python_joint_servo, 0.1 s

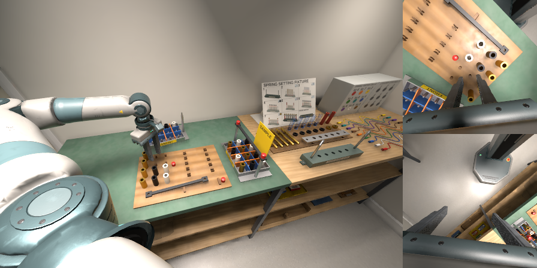R joints 124 56 -96 124 -62 98 -111, 444 -275 329, 0 0 -100, 0 100 0, 128. L joints 79 95 -84 129 -93 86 -46, 366 508 97, 0 1 -100, -99 -16 -1, 38. Torso joints 725. Base. Head 37 39. Camera 122 52 602, 62 47 -63, 60 -80 0
right.servo_j([2.159, 0.971, -1.670, 2.157, -1.078, 1.708, -1.937])
right.gripper.move(0.128)
left.servo_j([1.382, 1.653, -1.469, 2.256, -1.627, 1.494, -0.800])
left.gripper.move(0.038)
torso.move(0.725)
base.move(0.000, 0.000, 0.000)
head.move(0.644, 0.679)

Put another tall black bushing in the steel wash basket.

right.servo_j([2.159, 0.969, -1.666, 2.154, -1.076, 1.712, -1.937])
left.servo_j([1.403, 1.692, -1.506, 2.367, -1.630, 1.485, -0.727])
torso.move(0.724)
